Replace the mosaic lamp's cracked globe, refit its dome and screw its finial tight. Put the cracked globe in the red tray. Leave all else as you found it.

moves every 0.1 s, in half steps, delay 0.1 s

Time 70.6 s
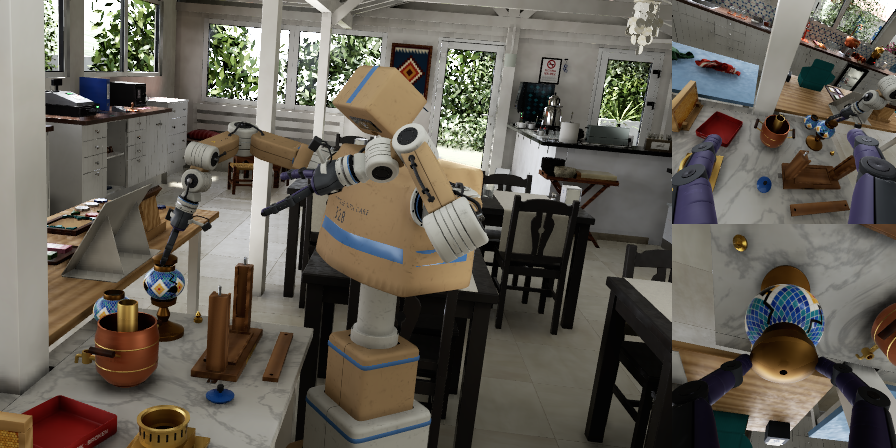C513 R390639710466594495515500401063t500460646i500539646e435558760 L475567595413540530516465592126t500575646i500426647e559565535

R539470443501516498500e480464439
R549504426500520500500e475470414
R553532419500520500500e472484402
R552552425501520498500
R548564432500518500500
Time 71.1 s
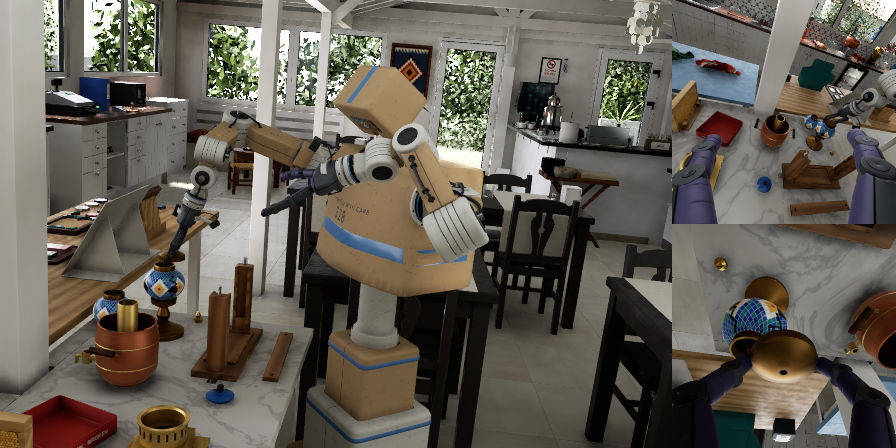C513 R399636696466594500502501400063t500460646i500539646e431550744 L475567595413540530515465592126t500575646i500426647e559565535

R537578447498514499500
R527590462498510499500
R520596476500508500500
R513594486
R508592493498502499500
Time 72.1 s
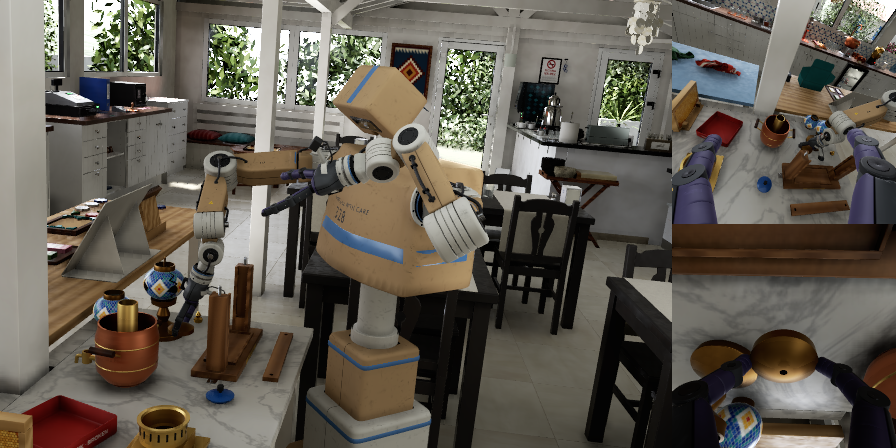C513 R409682681468595505488501401063t500460646i500539646e427579717 L476567594413540530515465592126t500575646i500426647e559565535

R500536504499500502500
R501524503
R501520503
R500516500
R501510503
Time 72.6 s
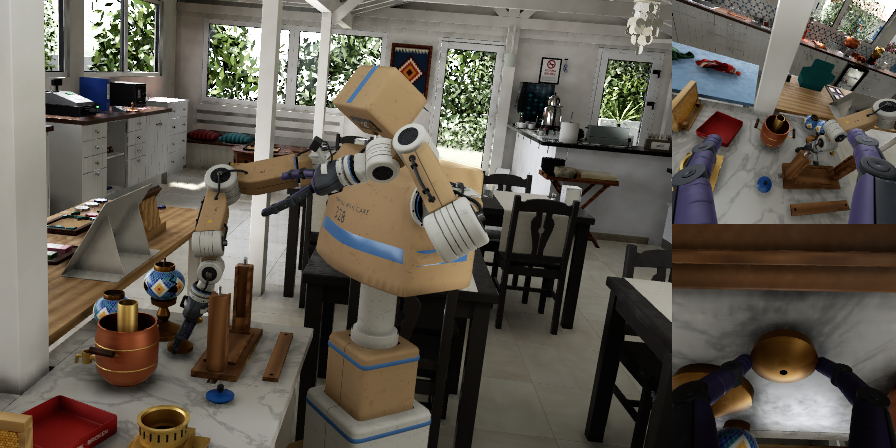C513 R409693682467594505488501401063t500460646i500539646e429587716 L476567595413540530516465592126t500575646i500426647e559565535

hold
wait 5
R501498503
hold
hold
Rt500506499i500491499
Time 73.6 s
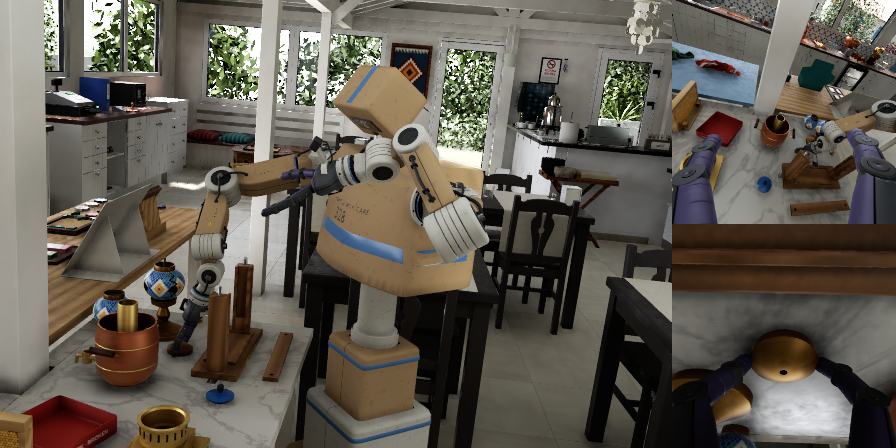C513 R409695682467594505488501401063t500460646i500539646e429588716 L476567594413540530516465592126t500575646i500426647e559565535

Rt500499500i500499500
Rt500498500i500502500
Rt500496500i500504500
Rt500493500i500509500
Rt500493500i500510500
Rt500496500i500510500
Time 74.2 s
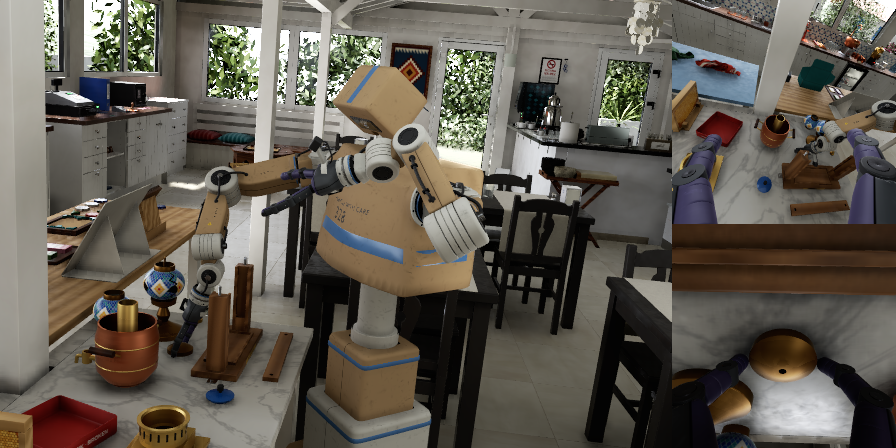C513 R409695682467594505488501401071t500455646i500543646e429588716 L476567595413540530516465592126t500575646i500426647e559565535

Ri500507500
hold
hold
R502492501
R502480501i500500501
R501462503i500498500
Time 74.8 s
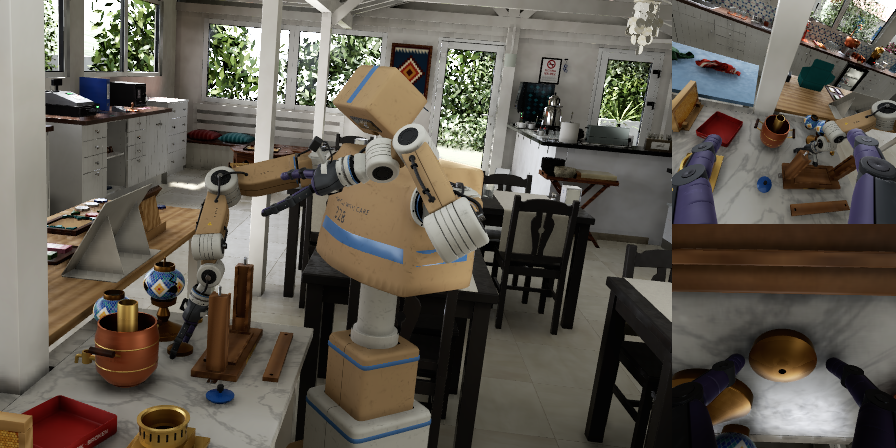C513 R409695682467594505488501401085t500451646i500552646e429588716 L475567595413540530516465592126t500575646i500426647e559565535

R501442503i500496500
R502424501
R502408501
R499398502500500500500e491430514
R497396505
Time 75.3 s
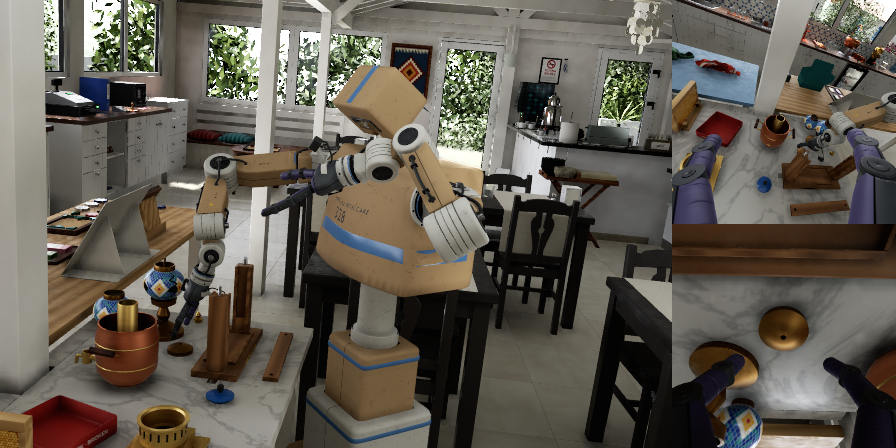C513 R409678682467594504488500401082t500451646i500549646e427578720 L475567595413540530516465592126t500575646i500426647e559565535

R497394512500498500500
R494396517503496499500
R489398528503494499500e508422533
R484404539500490500500e514424549
R476418555500486500500
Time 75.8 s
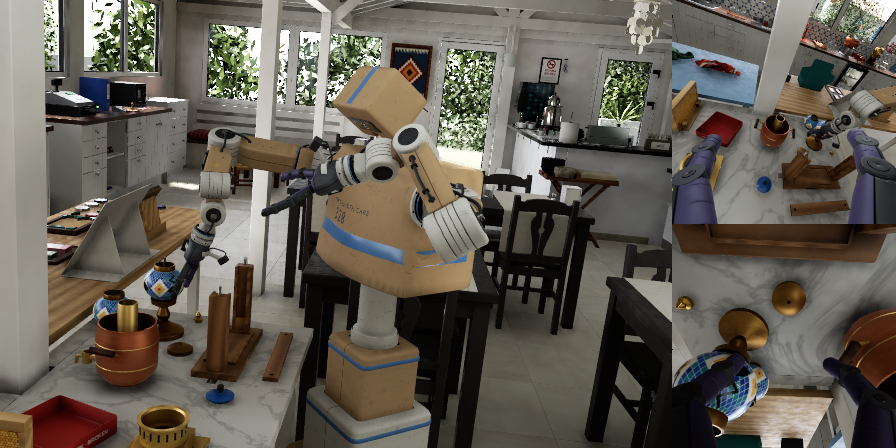C513 R407652685467594503491500400081t500451646i500549646e427559728 L475567595413540530516465592126t500575646i500426647e559565535

R468436571501482498500
R463452582501480498500
R461468586500478500500
R466480575500482500500
R476486555500486500500
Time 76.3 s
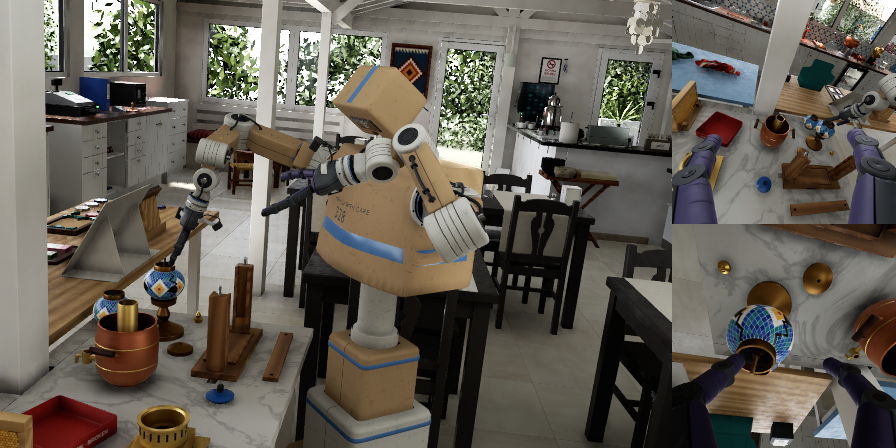C513 R398636703467594497508500400081t500451646i500549646e433553754 L475567595413540530516465592126t500575646i500426647e559565535

R486488533
R495492515501496503500
R501496503
hold
hold
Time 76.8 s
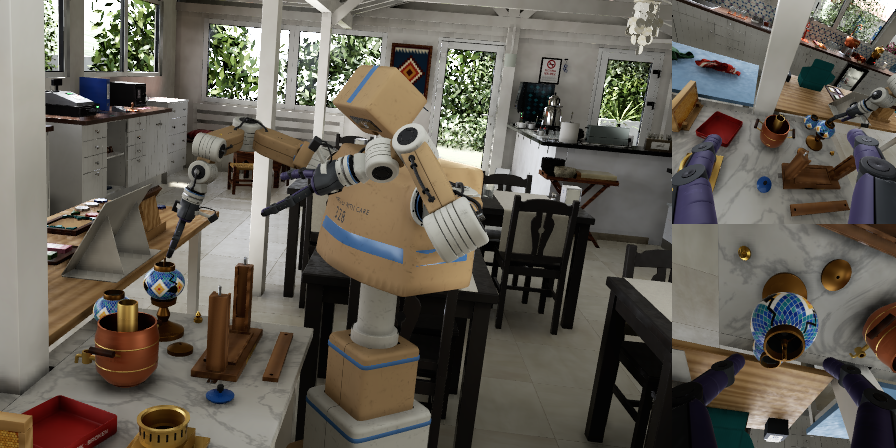C513 R394635711467594494515499401081t500451646i500549646e437555763 L475567595413540530516465592126t500575646i500426647e559565535

hold
hold
R504496500
hold
R503496499
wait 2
R492522498t500503500i500497500
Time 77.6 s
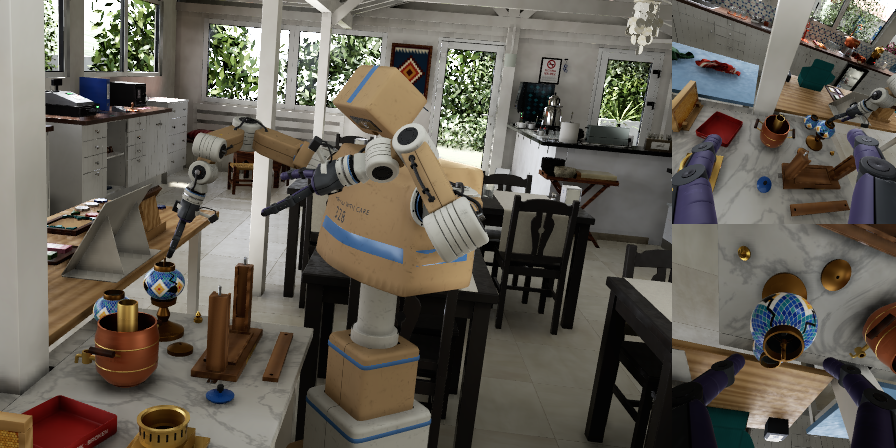C513 R395635711467594494515500401081t500451646i500549646e437555762 L475567595413540530516465592126t500575646i500426647e559565535

R484544497t500502500i500494500e486508478
R483548498t500503500i500497500e486510478
R487536498500500500500t500502500i500494500e489516486
R494526499t500501500i500501500e492516489
R496518500t500502500i500494500e493518492
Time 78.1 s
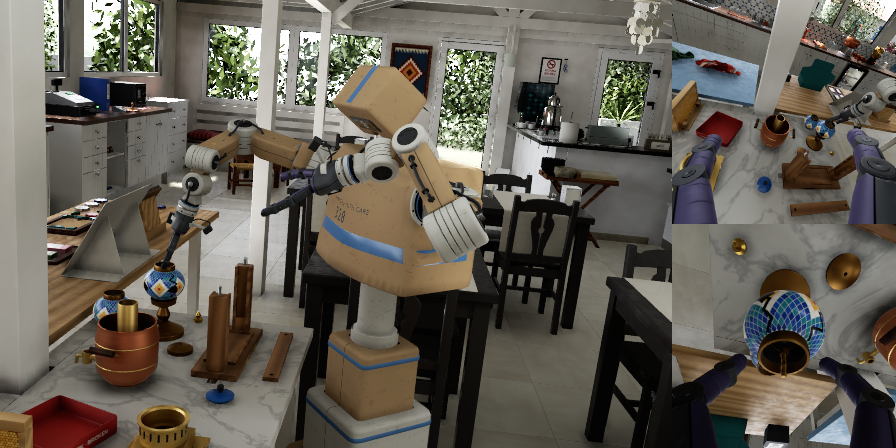C513 R391644710467594495515500401074t500454646i500545646e435558759 L475567595413540530515465592126t500575646i500426647e559565535

R500510500t500500501i500502500e495514496
Re497506496
R502498501t500499500
hold
Rt500504499i500495500
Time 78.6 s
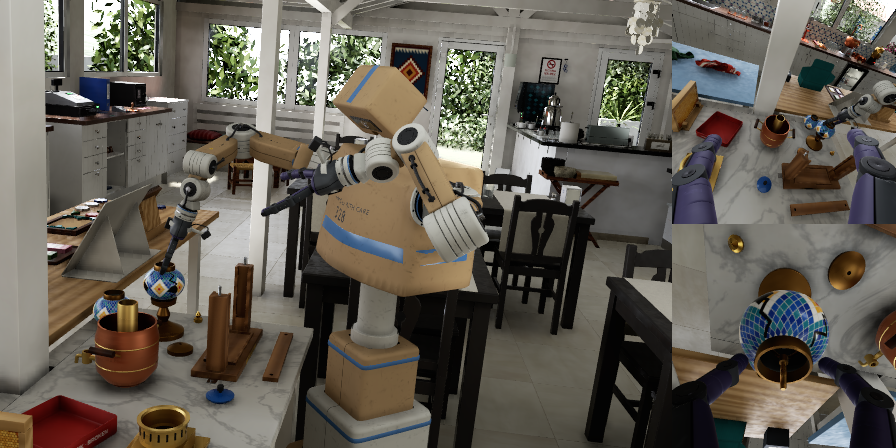C513 R390647710467594495515500401074t500454646i500545646e434560759 L475567595413540530516465592126t500575646i500426647e559565535

Rt500505500
Rt500505500i500495500
Rt500505500i500495500
Rt500505500i500495500
Rt500505500i500495500
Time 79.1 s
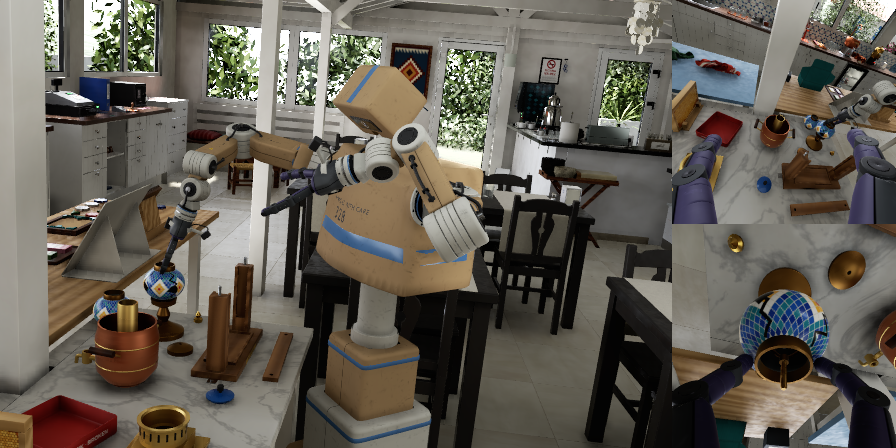C513 R390647710467594495515500401061t500461646i500539646e434560759 L475567595413540530516465592126t500575646i500426647e559565535

Rt500505500i500495500
Rt500505500i500495500
Rt500503499i500495499
Rt500509498i500485497
Rt500516496i500476494
Rt500517496i500475493
R503494499t500518496i500474493
R503482499
R503464499
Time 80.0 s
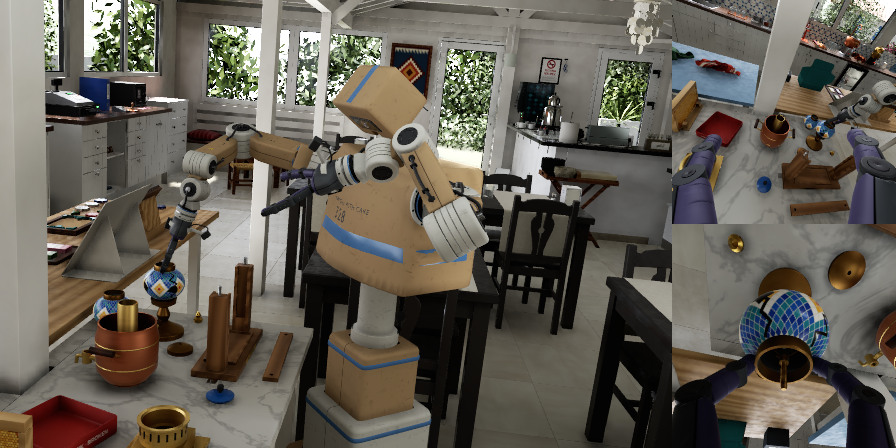C513 R390647710468594495515500401052t500465646i500534646e434560759 L475567595413540530516465592126t500575646i500426647e559565535

R503442499
R504422500
R504404500
R503392499e511446492
R503388499e516428485
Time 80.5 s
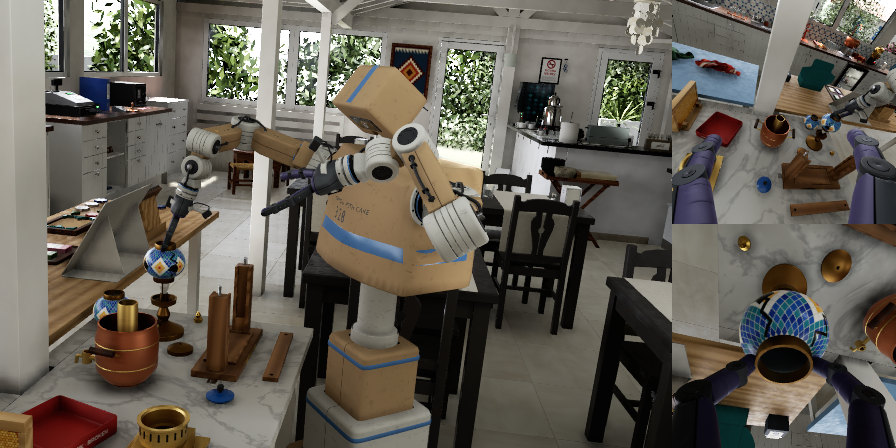C513 R390629710467594494515499401052t500465646i500534646e436554761 L475567595413540530516465592126t500575646i500426647e559565535

R503392499e519426483
R503408499e519436483
R502432501e515452483
R502460501
hold
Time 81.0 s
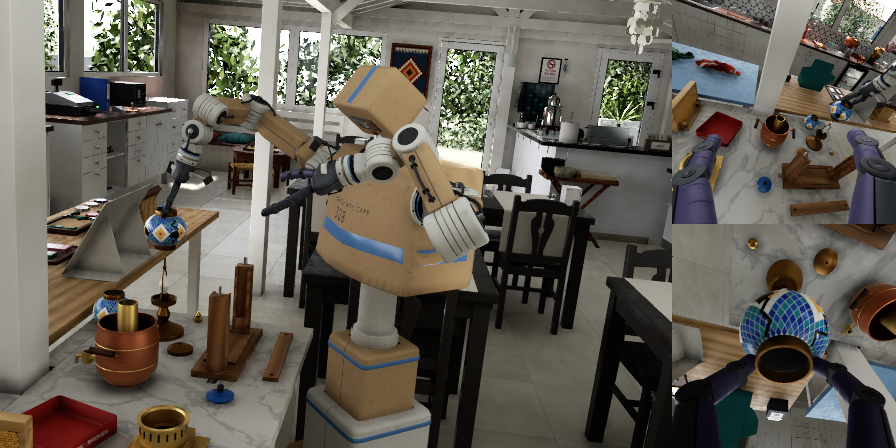C513 R390606710467594495515500401052t500465646i500534646e441538759 L475567595413540530516465592126t500575646i500426647e559565535

hold
hold
B501500500
R504494500 B504505500
B510513500
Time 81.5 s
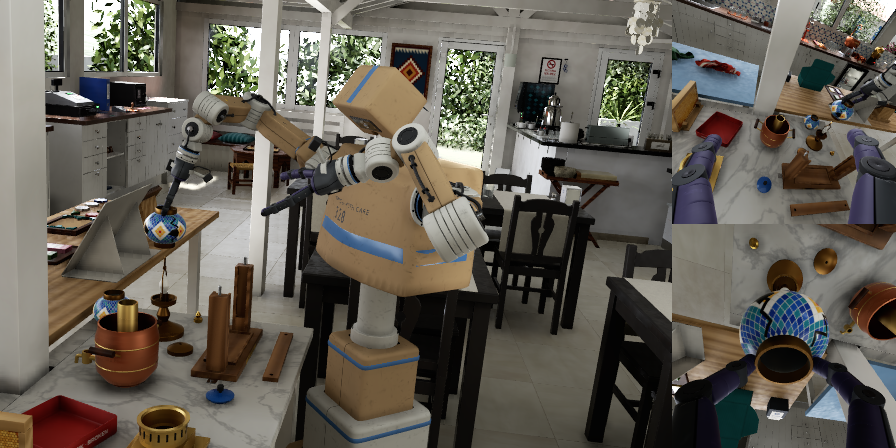C513 R390606710467594495515500401052t500465646i500534646e442537758 L475567595413540530516465592126t500575646i500426647e559565535

B516522500
B523530500
B529537499
B534545499
B538550499
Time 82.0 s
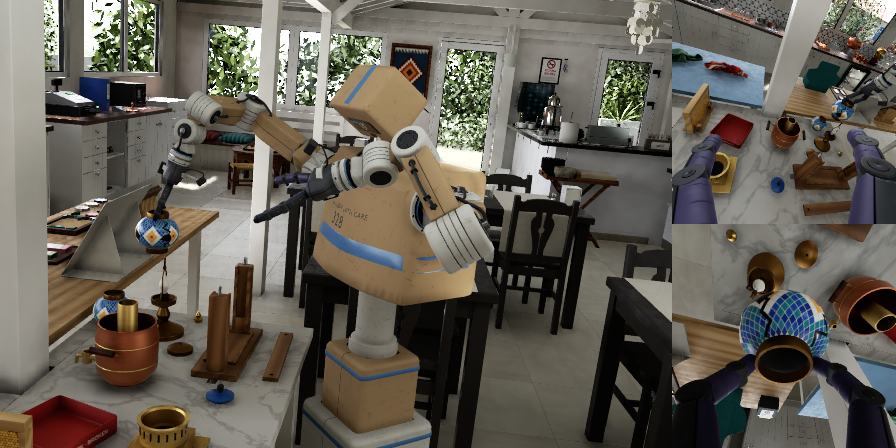C513 R388606692467594495515500401052t500465646i500534646e440537742 L473567576413540530516465592126t500575646i500426647e557565519

B540552499
B541553499
B540553499
B538551499
B537548499
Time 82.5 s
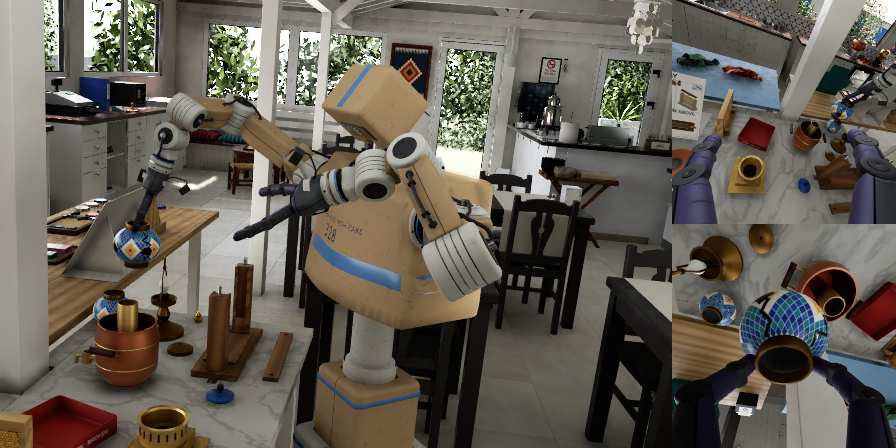C513 R384606657467594495515500401052t500465646i500534646e437537708 L469567541414540530516465592126t500575646i500426647e552565485

B532542499
B526534499
B521528500
B514519500
B508510500
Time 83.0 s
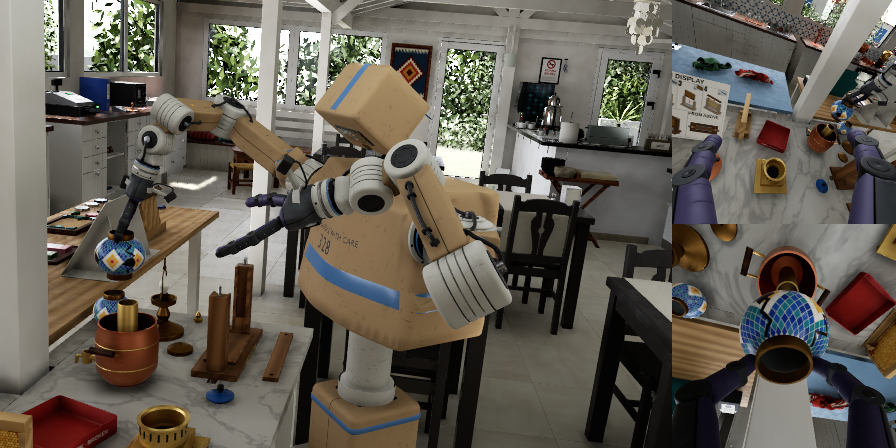C513 R382606633467594495514500401052t500465646i500534646e434537683 L467567517414540531516465592126t500575646i500426647e549565459

hold
hold
hold
hold
hold
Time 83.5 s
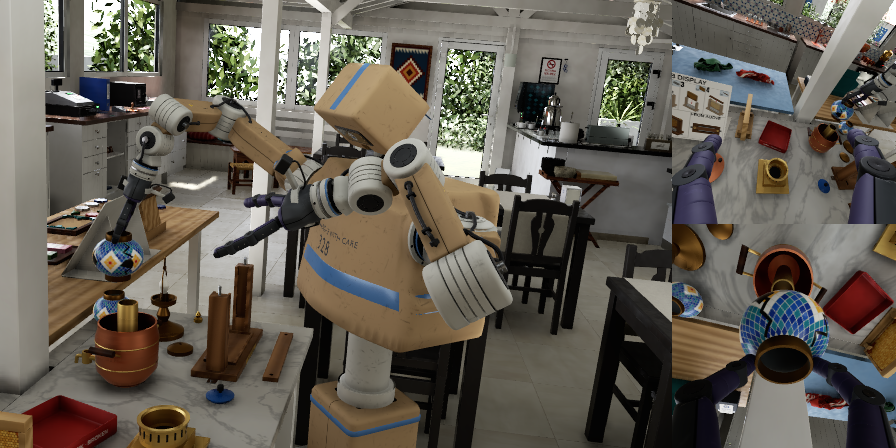C513 R382606632467594495514500401052t500465646i500534646e434537680 L466567516414540530516465592126t500575646i500426647e549565455

hold
hold
R502502487500498500500
R499510469500494500500
R497522445500488500500
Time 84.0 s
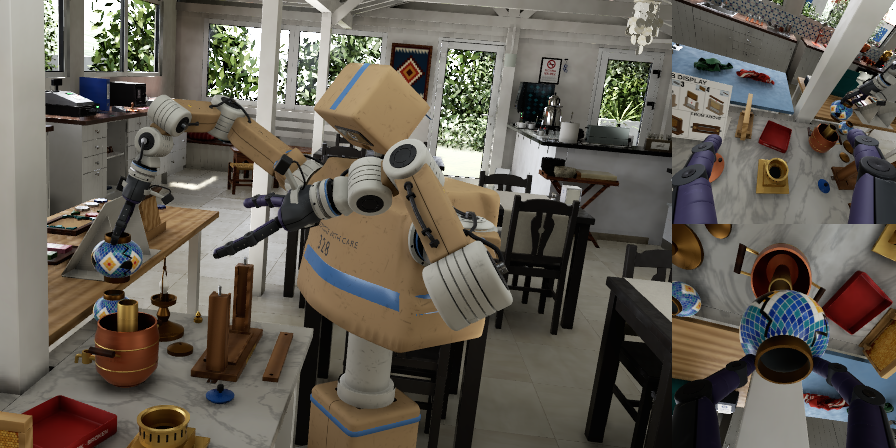C513 R381607630468594495515500401052t500465646i500534646e433537679 L466567516414540530516465592126t500575646i500426647e549565456

R494530429500484500500
R493534417500482500500
R494538411500482500500
R494538409500482500500
R493538408498482499500
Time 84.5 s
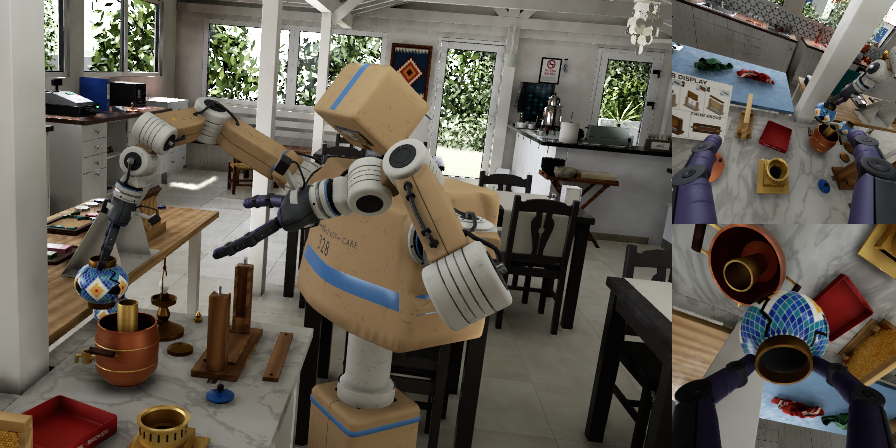C513 R379617610469595491529501404052t500465646i500534646e427538664 L466567516414540530516465592126t500575646i500426647e549565456

R493540408498480499500e482518416
R493540408499480502500
R493540408499480502500
R492538410499480502500
R491538412500482500500
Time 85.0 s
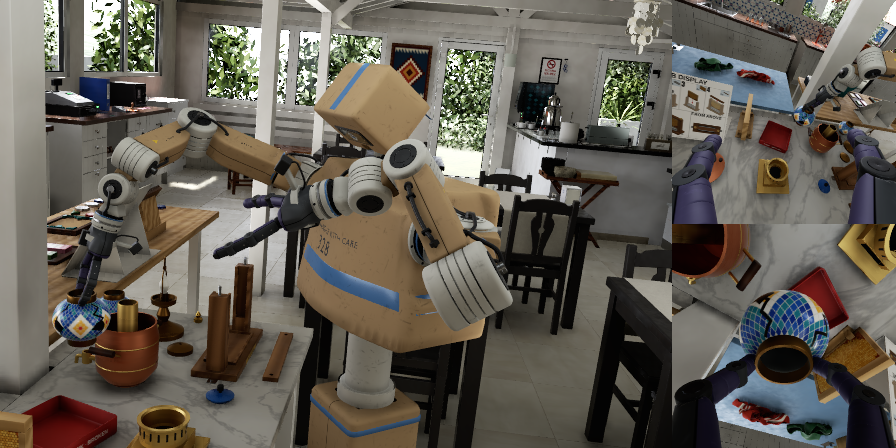C513 R377629585472595486546501411052t500465646i500534646e423544642 L466567516414540530516465592126t500575646i500426647e549565456

R490536413498482499500
R493528430497484501500
R496518452499490502500
R498512471499494502500
R498506481499496502500
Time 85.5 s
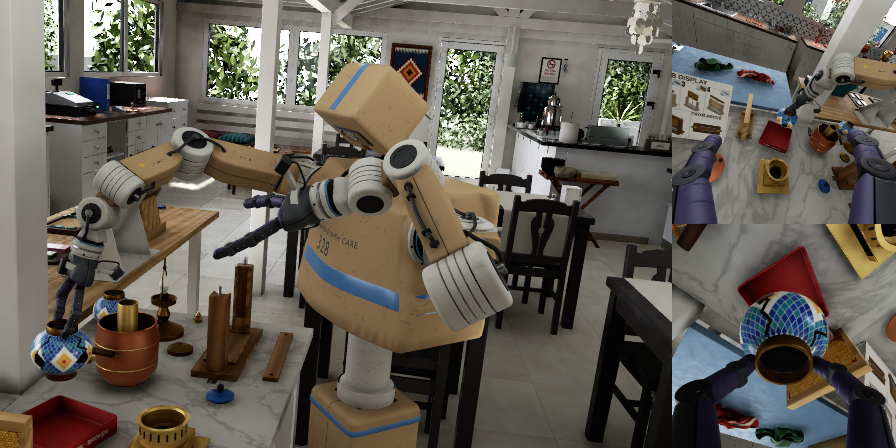C513 R375637567475595483557500418052t500465646i500534646e424553622 L466567515414540530516465592126t500575646i500426647e549564456

R500500491
R501496498499498502500
R503496504
hold
hold
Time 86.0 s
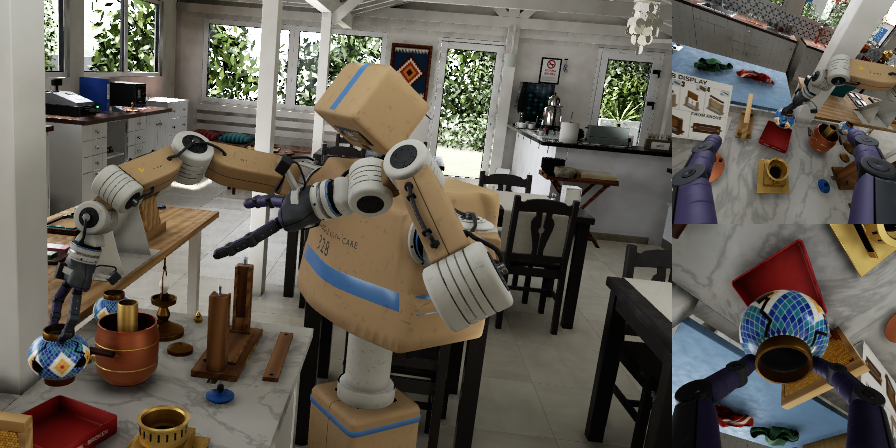C513 R374638564475595482559500419052t500465646i500534646e425555619 L466567516414540531516465592126t500575646i500426647e549565456

hold
hold
R502496505
hold
R504496506
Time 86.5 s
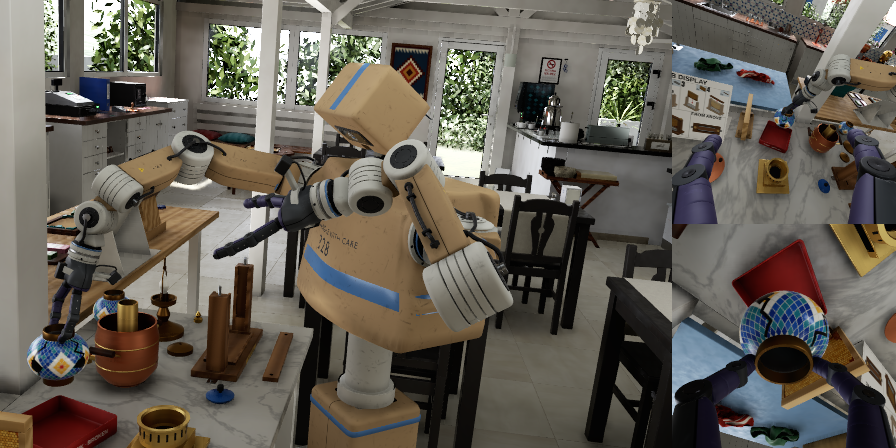C513 R374638564475595482559500419052t500465646i500534646e425555619 L466567516414540531516465592126t500575646i500426647e549565456

hold
hold
hold
R500518504
R497540505
R495556506
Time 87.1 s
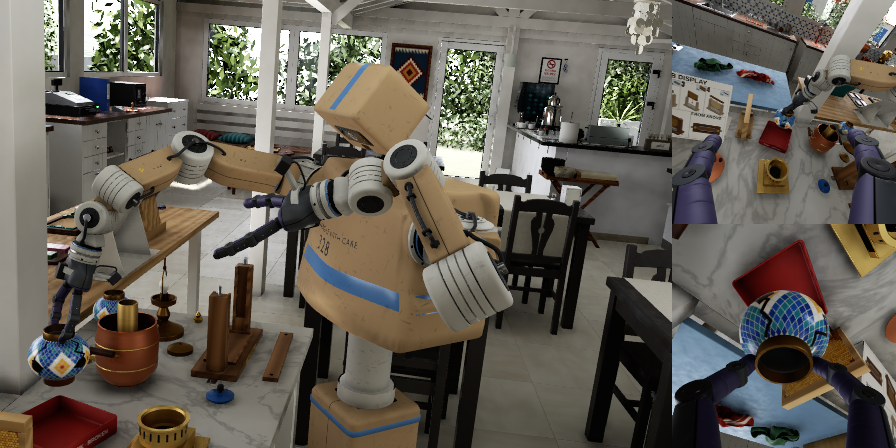C513 R374640564475595482559500419052t500465646i500534646e425556619 L466567516414540531516465592126t500575646i500426647e549565456

R496564505
R500572504e499568484
R503572504500500500500
R502568505
R503558504
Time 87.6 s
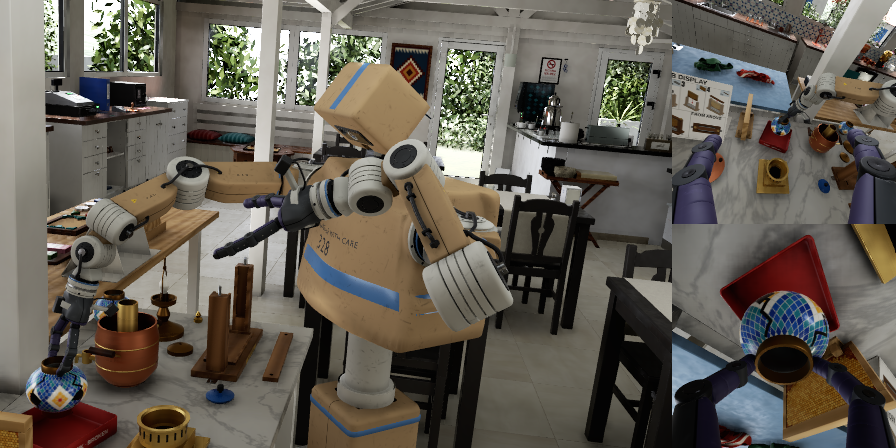C513 R373658564475595482559500419052t500465646i500534646e425571616 L466567516414540531516465592126t500575646i500426647e549564456

R505542504
R503526504
R503518504
R504514502
hold
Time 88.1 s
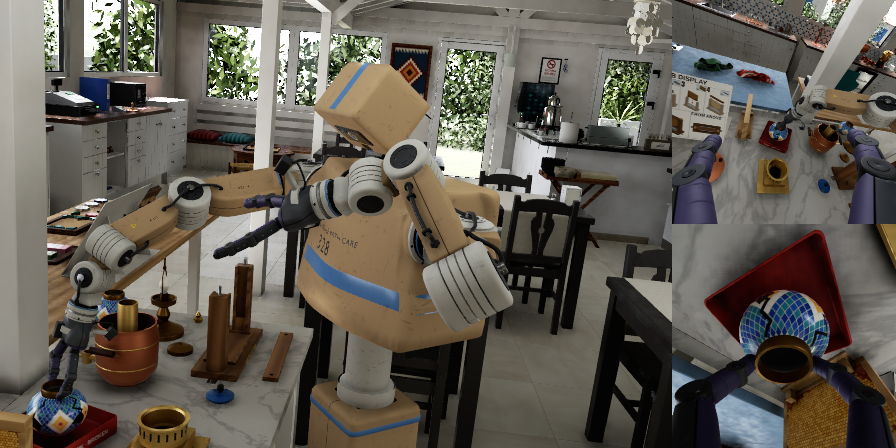C513 R373670565475595482559500419052t500465646i500534646e427580613 L466567516414540531516465592126t500575646i500426647e549564456

R505498504
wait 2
R505498504t500513498i500480496
Rt500505499i500493499
R505498504t500499500i500501500
Rt500497500i500503500
Rt500495500i500505500
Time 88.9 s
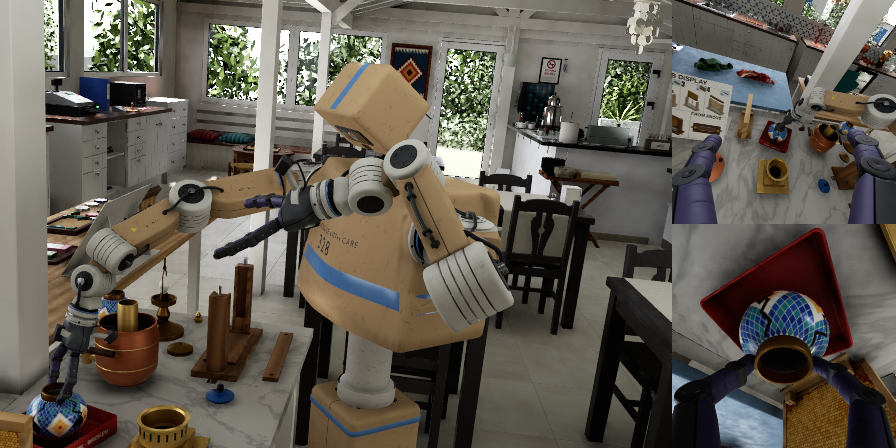C513 R373671564475595482559500419055t500464646i500535646e428581612 L466567516414540531516465592126t500575646i500426647e549565456

Rt500489500i500511500
Rt500491500i500509500
Rt500495500
Ri500502500
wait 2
R502484505
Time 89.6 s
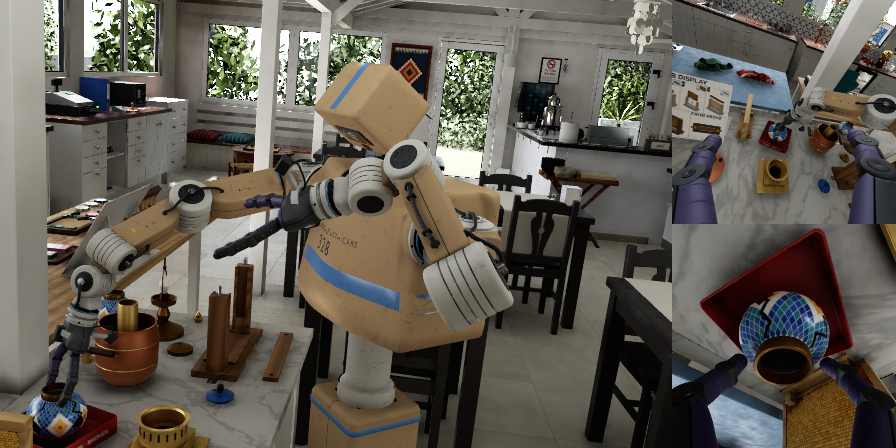C513 R373671564475595482559500419075t500454646i500545646e428581612 L466567516414540531516465592126t500575646i500426647e549565456

R502468505
R505446504
R505428503
R503410504
R503396504
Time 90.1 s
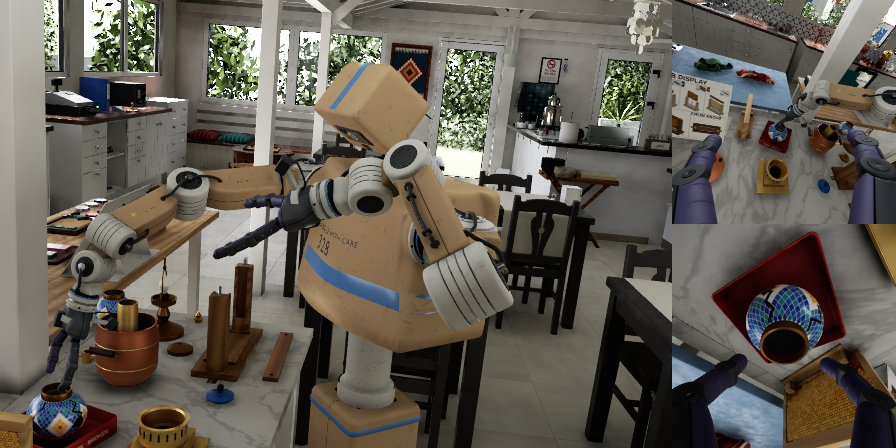C513 R373664564475595482559500419075t500454646i500545646e425573616 L466567516414540531516465592126t500575646i500426647e549565456

R504394506
R505402504
R505424504
R503450504e511468492
R503474504e508486488
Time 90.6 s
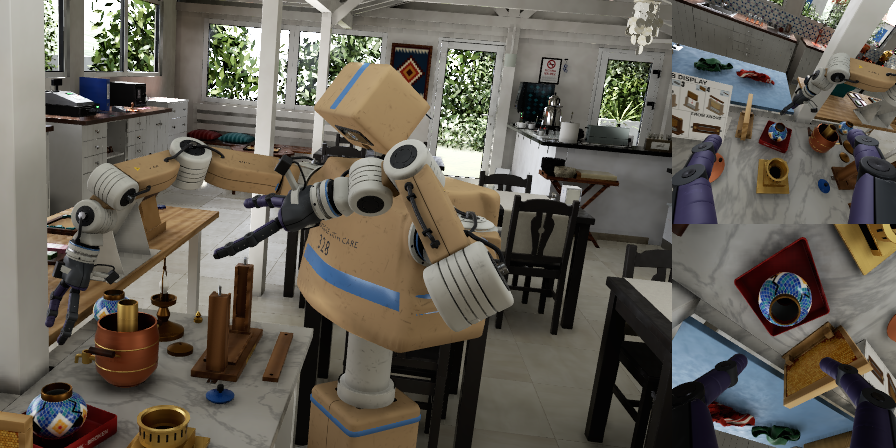C513 R373637565474595482559500419075t500454646i500545646e424558619 L466567516414540531516465592126t500575646i500426647e549565456

Re504498491
hold
hold
hold
B497496500
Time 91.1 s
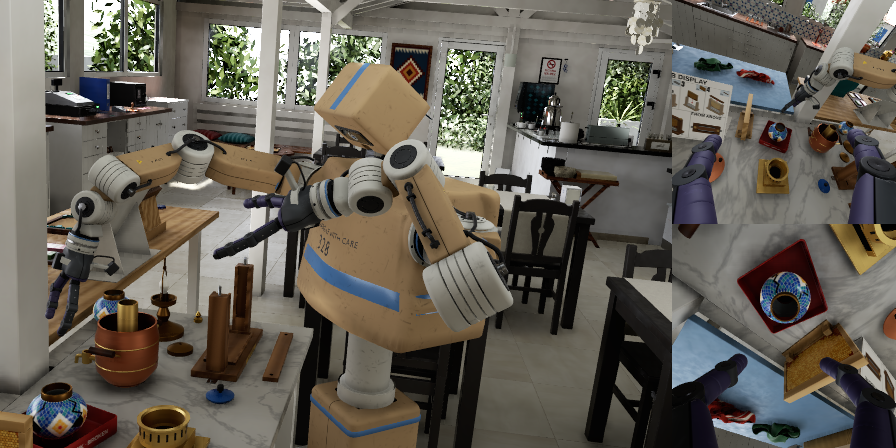C513 R373634565475595482559500419075t500454646i500545646e425555619 L466567516414540531516465592126t500575646i500426647e549565456

B492489500
B485480500
B479472499
B474465499
B470459499
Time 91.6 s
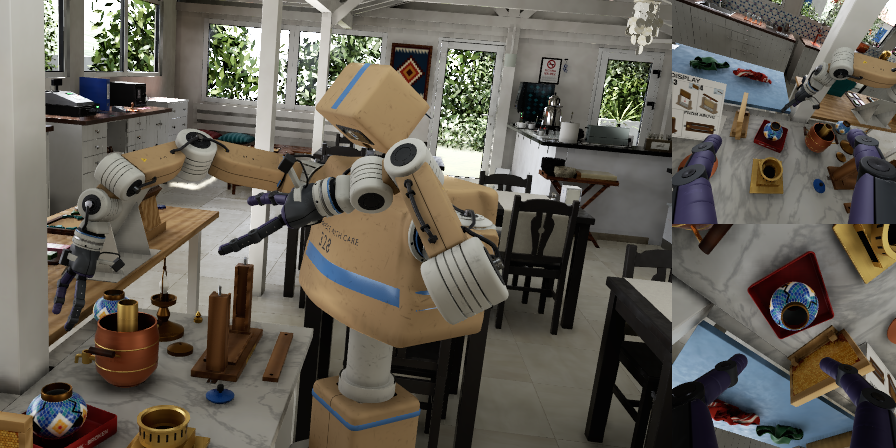C513 R374634574475595482559500419075t500454646i500545646e426555629 L467567525414540531516465592126t500575646i500426647e549564465

B466454500
B464451499
B463450499
B461448499
B462449499
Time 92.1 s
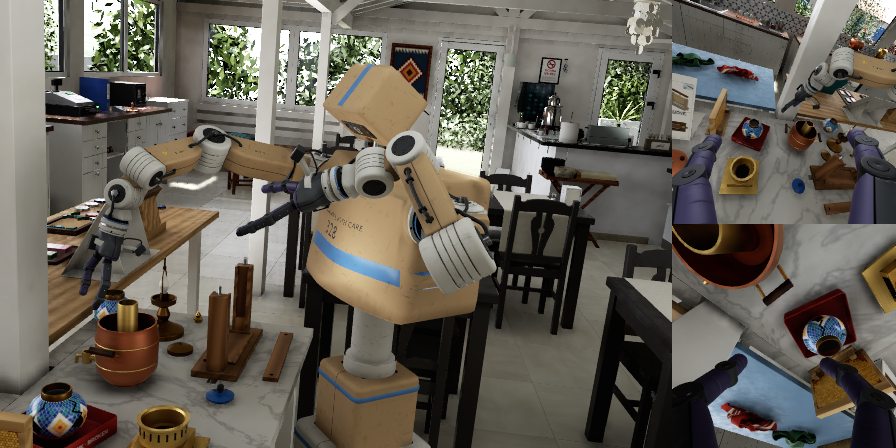C513 R377634605475595482558500419075t500454646i500545646e429555659 L470567555414540531517465592126t500575646i500426647e552564495

B464452499
B469457499
B473463499
B477469500
B482476500
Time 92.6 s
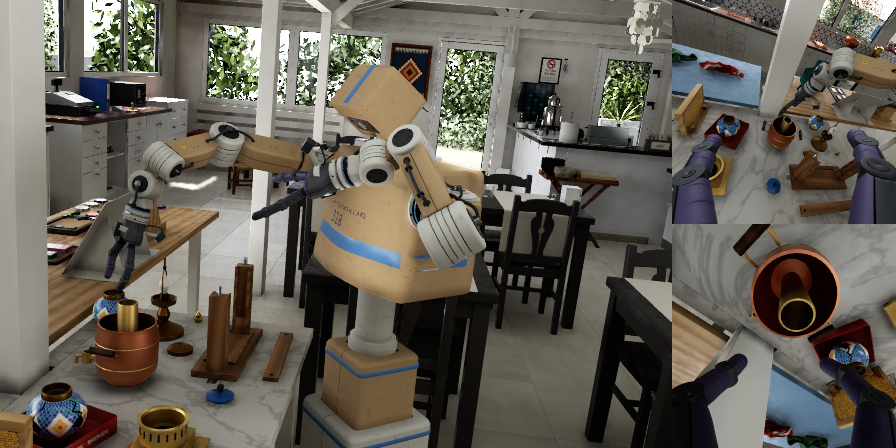C513 R379634635475595482558500419075t500454646i500545646e432555688 L472567586414540531517465592126t500575646i500426647e555565525

B489485500
B494493500
hold
hold
hold
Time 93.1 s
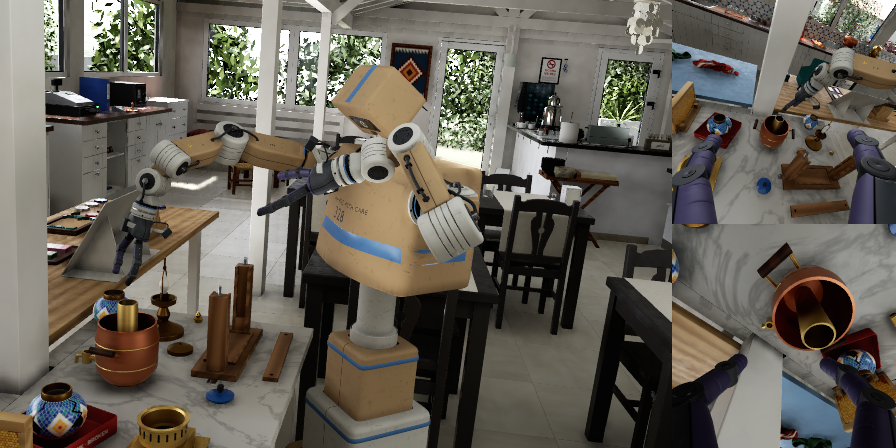C513 R381634644475595482558500419075t500454646i500545646e434555697 L474567595414540531517465592126t500575646i500426647e556565534

hold
hold
hold
hold
R498502519
